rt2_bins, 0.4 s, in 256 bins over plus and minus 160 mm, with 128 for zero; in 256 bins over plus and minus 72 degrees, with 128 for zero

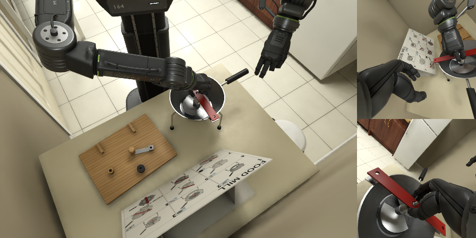R 388 169 170, 1 0 -100, -36 93 0, 21, tips 13 21 104, 20 55 105, 5 56 105, -8 36 47, -18 35 42. L 416 348 305, 0 0 -100, -85 53 0, 36, tips 12 -15 105, 20 -64 105, 5 -64 106, -8 -34 56, -18 -33 50. Base. Camera 849 50 857, -47 5 -88, 13 99 -1

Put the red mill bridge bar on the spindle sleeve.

0 128 128 127 128 128 130 235 128 128 128 128 128 128 128 128 128 128 128 128 128 128 128 128 128 128 128 128 128 140 128 128 128 128 128 128 128 128 128 128 128 128 128 128 128 128 128 128
